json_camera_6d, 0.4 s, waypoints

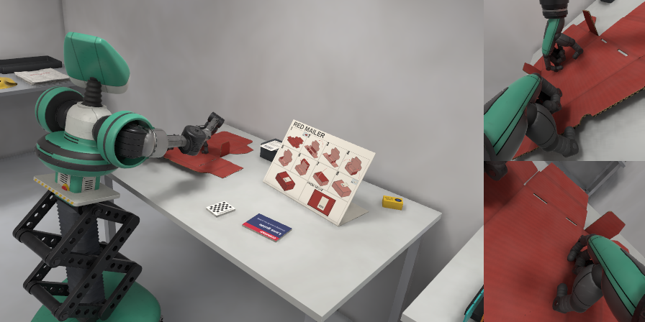R -212 -41 2119, -4 91 41, -72 -31 62, 25, tips 14 19 106, 17 75 105, 6 44 73, -10 41 65, -21 39 59. L -345 -28 2000, 9 82 57, -63 49 -60, 16, tips 16 -12 108, 20 -42 63, 6 -44 74, -10 -40 66, -21 -39 60. Base. Camera 858, 6 -91 -42
{"right": {"position": [-0.212, -0.041, 2.119], "rotation": [-0.695, 0.269, -0.667, -0.719, -0.307, 0.624], "gripper": 0.025, "thumb": [0.014, 0.019, 0.106], "index": [0.017, 0.075, 0.105], "middle": [0.006, 0.044, 0.073], "ring": [-0.010, 0.041, 0.065], "little": [-0.021, 0.039, 0.059]}, "left": {"position": [-0.345, -0.028, 2.000], "rotation": [0.773, 0.306, -0.556, -0.628, 0.491, -0.603], "gripper": 0.016, "thumb": [0.016, -0.012, 0.108], "index": [0.020, -0.042, 0.063], "middle": [0.006, -0.044, 0.074], "ring": [-0.010, -0.040, 0.066], "little": [-0.021, -0.039, 0.060]}, "base": [0.000, 0.000, 0.000]}

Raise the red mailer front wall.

{"right": {"position": [-0.214, -0.023, 2.125], "rotation": [-0.690, 0.257, -0.676, -0.722, -0.302, 0.623], "gripper": 0.028, "thumb": [0.016, 0.017, 0.107], "index": [0.016, 0.077, 0.107], "middle": [0.006, 0.044, 0.073], "ring": [-0.010, 0.040, 0.064], "little": [-0.021, 0.039, 0.059]}, "left": {"position": [-0.336, -0.041, 2.008], "rotation": [0.778, 0.303, -0.550, -0.621, 0.496, -0.606], "gripper": 0.001, "thumb": [0.016, -0.017, 0.107], "index": [0.020, -0.042, 0.064], "middle": [0.006, -0.044, 0.074], "ring": [-0.010, -0.040, 0.066], "little": [-0.021, -0.039, 0.060]}, "base": [0.000, 0.000, 0.000]}
